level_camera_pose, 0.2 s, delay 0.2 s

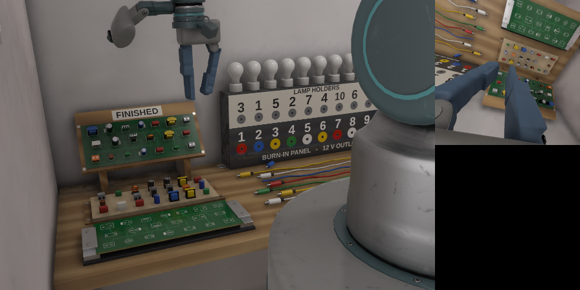R -57 163 840, 0 100 1, -94 1 -33, 18. Base. Camera 398, -1 32 95, 100 3 0
R486541460500600501406501467018 B500500500

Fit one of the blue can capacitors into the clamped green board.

R486551460
